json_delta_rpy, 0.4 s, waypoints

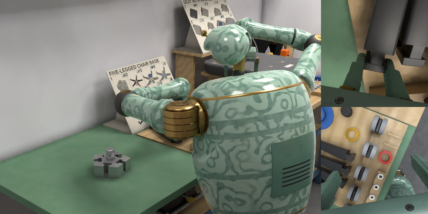R 477 -330 274, 18 -14 -97, -64 -77 0, 110. L 504 -31 43, 0 0 -100, -4 -100 0, 29. Base. Camera -883 977 758, 79 -52 -32, -55 -83 0

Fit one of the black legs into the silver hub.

{"right": {"position": {"x": 0.1, "y": -0.1, "z": -0.1}}, "left": {"position": {"x": 0.4, "y": 4.9, "z": 0.4}, "rotation": {"roll": 0.0, "pitch": -0.1, "yaw": 0.0}, "grip": 0.18}, "base": {"forward": 0.0, "left": 0.1, "turn_left": 0.0}}
